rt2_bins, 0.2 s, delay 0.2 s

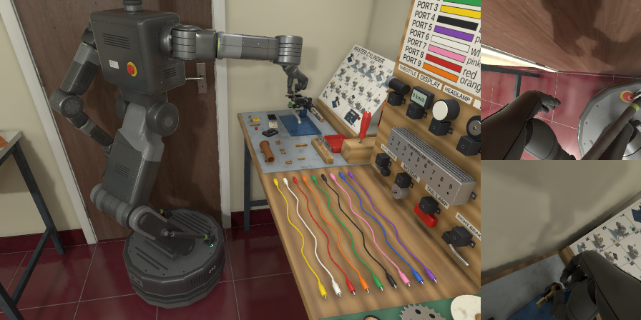R 585 -333 942, -1 0 -100, 97 -24 -1, 5, tips 18 32 107, 18 61 108, 7 43 72, -10 40 63, -21 39 57. L -70 257 531, -11 -55 -83, 5 -84 54, 96, tips 15 12 123, 21 -106 124, 4 -106 125, -13 -107 122, -28 -104 102. Base. Camera -740 -973 1484, 68 50 -54, 59 -81 0

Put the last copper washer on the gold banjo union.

0 127 128 138 128 128 128 240 128 128 128 128 128 128 129 128 129 128 128 130 128 128 128 128 128 128 128 128 128 0 128 128 128 128 128 128 128 128 128 128 128 128 128 128 128 128 128 128
